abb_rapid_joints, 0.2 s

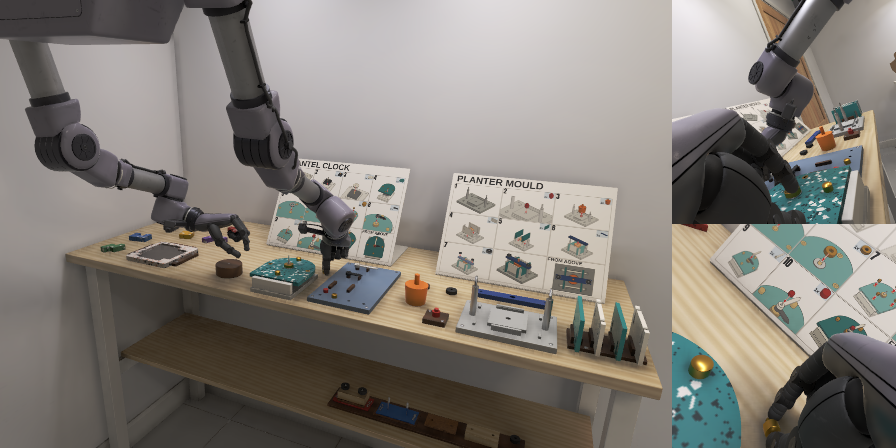R joints 20 -2 43 33 -28 -42, 536 -188 17, 4 11 -99, 94 33 8, 1, tips 13 34 124, 21 57 125, 5 44 68, -11 41 61, -27 39 55. L joints 3 -6 66 76 -68 -90, 380 -18 95, 1 -65 -76, -43 68 -59, 6, tips 15 -32 124, 22 -61 125, 5 -44 74, -11 -40 66, -27 -38 59. Torso joints 790. Base. Camera -583 -695 511, 88 38 -28, 40 -92 2
T_ROB_R: MoveAbsJ [20.3,-1.7,42.8,32.7,-28.4,-41.9], vmax, fine, tool0;
T_ROB_R: g_MoveTo 0.8;
T_ROB_R: Set_thumb [13.0,34.4,123.8];
T_ROB_R: Set_index [21.3,56.9,125.2];
T_ROB_R: Set_middle [5.0,43.6,68.1];
T_ROB_R: Set_ring [-11.5,40.8,60.6];
T_ROB_R: Set_little [-27.3,38.6,54.8];
T_ROB_L: MoveAbsJ [3.1,-5.6,66.4,75.8,-68.0,-90.0], vmax, fine, tool0;
T_ROB_L: g_MoveTo 5.7;
T_ROB_L: Set_thumb [14.9,-31.6,124.3];
T_ROB_L: Set_index [21.7,-60.9,125.0];
T_ROB_L: Set_middle [5.0,-43.7,73.9];
T_ROB_L: Set_ring [-11.3,-40.5,65.9];
T_ROB_L: Set_little [-27.1,-38.1,59.2];
Set_torso [790.1];
Set_base [0.0,0.0,0.0];

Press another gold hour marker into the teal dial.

T_ROB_R: MoveAbsJ [21.4,-1.7,41.3,33.9,-28.9,-44.9], vmax, fine, tool0;
T_ROB_R: g_MoveTo 0.3;
T_ROB_R: Set_thumb [14.9,38.4,122.8];
T_ROB_R: Set_index [21.5,54.5,124.5];
T_ROB_R: Set_middle [5.0,43.6,67.5];
T_ROB_R: Set_ring [-11.6,40.7,60.7];
T_ROB_R: Set_little [-27.1,38.7,54.7];
T_ROB_L: g_MoveTo 5.3;
T_ROB_L: Set_thumb [14.9,-31.9,124.2];
T_ROB_L: Set_index [21.8,-60.9,125.0];
T_ROB_L: Set_middle [5.0,-43.8,73.8];
T_ROB_L: Set_ring [-11.4,-40.5,66.0];
T_ROB_L: Set_little [-27.2,-38.0,58.4];
